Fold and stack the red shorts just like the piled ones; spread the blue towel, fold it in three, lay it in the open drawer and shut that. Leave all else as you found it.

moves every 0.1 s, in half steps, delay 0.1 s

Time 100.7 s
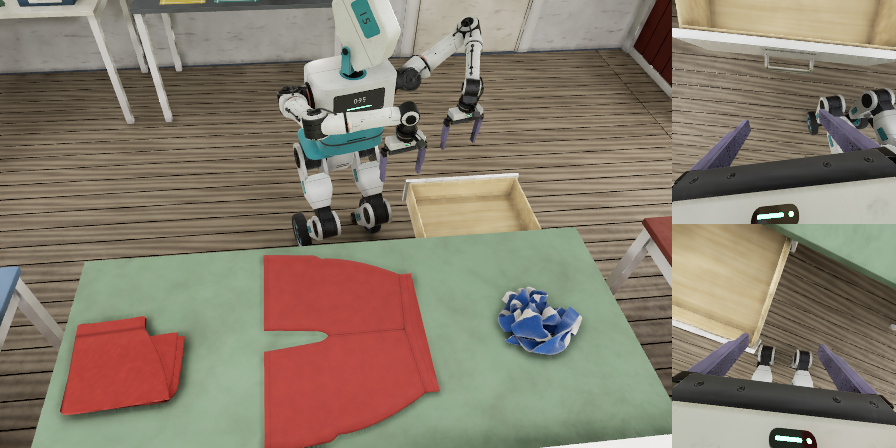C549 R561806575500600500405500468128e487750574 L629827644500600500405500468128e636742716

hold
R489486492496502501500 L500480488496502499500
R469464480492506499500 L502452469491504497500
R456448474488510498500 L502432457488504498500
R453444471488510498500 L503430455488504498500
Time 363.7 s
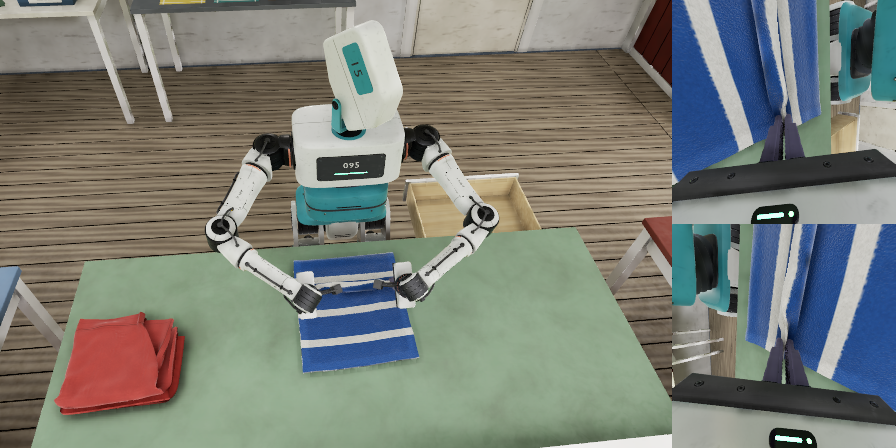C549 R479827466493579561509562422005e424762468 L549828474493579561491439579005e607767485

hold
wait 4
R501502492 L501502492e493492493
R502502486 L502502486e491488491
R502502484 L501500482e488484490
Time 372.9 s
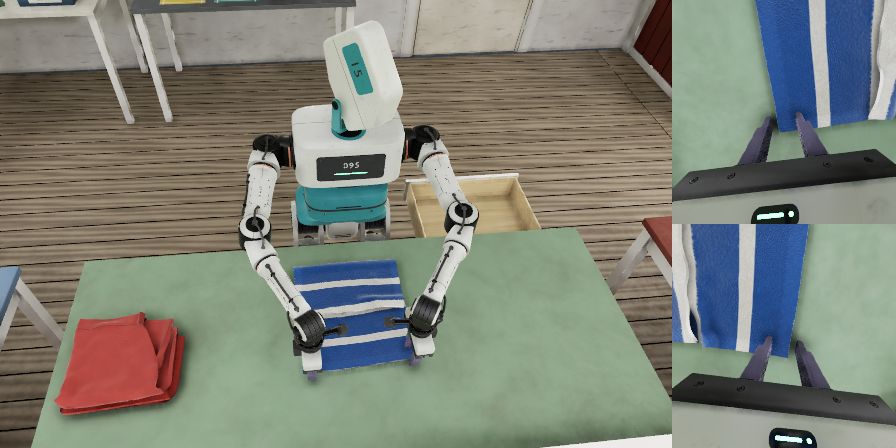C549 R486831402499600505511505401043e448755462 L557831413499600505485495599043e589756477

hold
R498504502500500500497 L500502502500500500497
R499504504502500500500 L501502504
R499504504502500500497 L499502504500500502497
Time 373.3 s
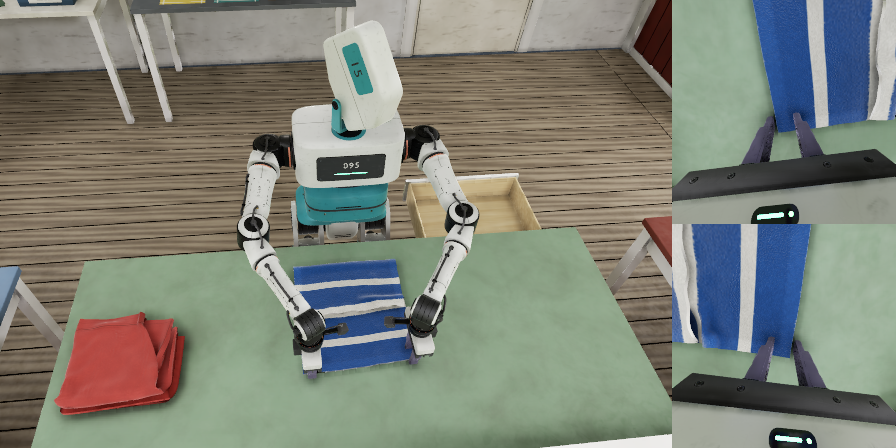C549 R486831402499600505511505401036e447755462 L557831413499600505485495599036e590756477

L499502504502500502500
R501502504502500500497 L498502502502500500497
L498502502
R499504504502498500496 L501502504502500500496
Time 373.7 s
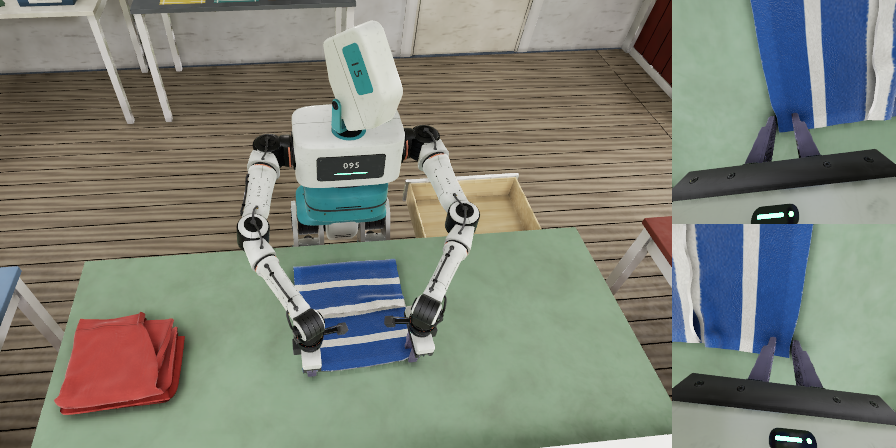C549 R486831403499600506511506401030e447755462 L557831414499600506485494599030e590756477

R499504504 L501502504
R499504504502500500496 L501502504502500500497
R501502504
R501504504502500502496 L500502502502500500496
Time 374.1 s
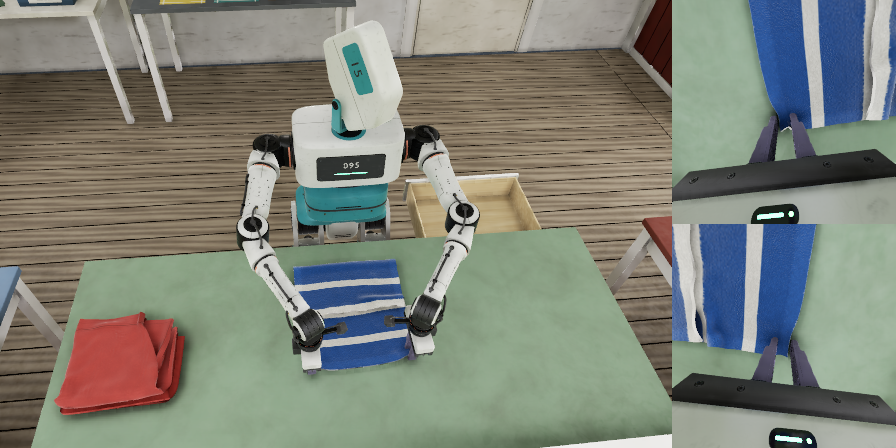C549 R485831404500600507512507401023e447755462 L557831415499600508485492599023e590756477

R499502504 L501502504
R499504504502500500496 L499502504502500502496
R499504504504500499500 L499502504504500501500
R499504504504500501496 L500502502504500499497
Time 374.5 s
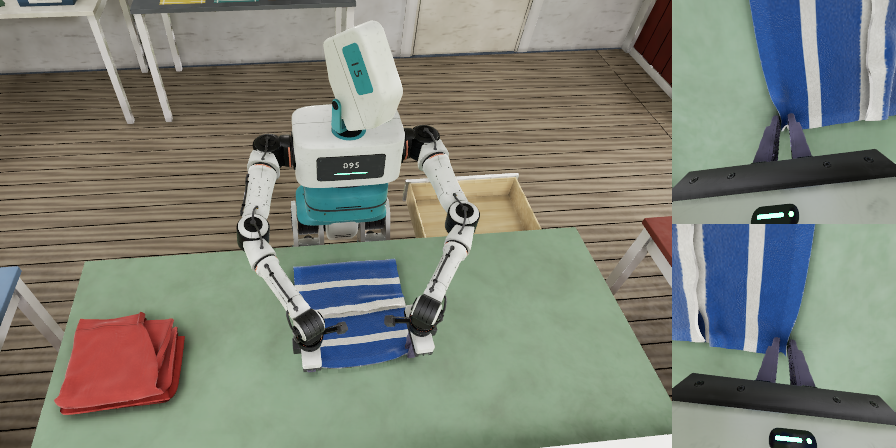C549 R485831405499600509512509401017e447755462 L557831416498600509485491598016e590756477

R501504506504500501500 L501502504504500499500
R499504504504500501496 L499502504504500501496
R499504504504500501500 L499502504504500501500
R499504504506500501497 L498502502506500501497
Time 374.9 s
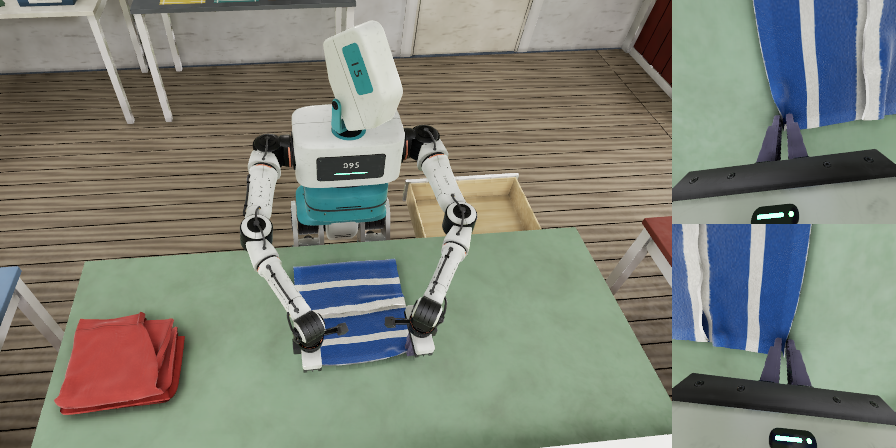C549 R485831406498599512511512401010e450755462 L557831417498599513485487598010e588757476

R499504504508500501500 L499502504506500501500
L501502504504500501500
R500504502 L500502502502500500500
R498504502
